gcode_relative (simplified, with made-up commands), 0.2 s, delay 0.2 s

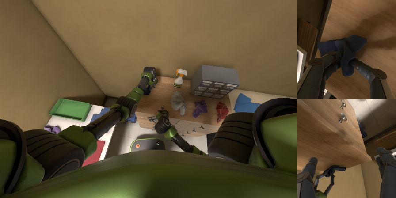R 354 -89 238, 44 29 -85, -60 80 -3, 126, tips 0 -75 145, 12 74 146, -12 74 147. L 618 -46 207, -5 33 -94, 15 -93 -34, 7, tips 0 12 144, 12 -13 147, -12 -11 147. Base. Camera 97 -6 1015, 45 -3 -89, -8 -100 0

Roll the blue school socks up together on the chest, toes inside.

T2 G91 G1 X0.6 Y4.4 Z0.1 A-5.5 B-0.8 C-0.1 S0.1
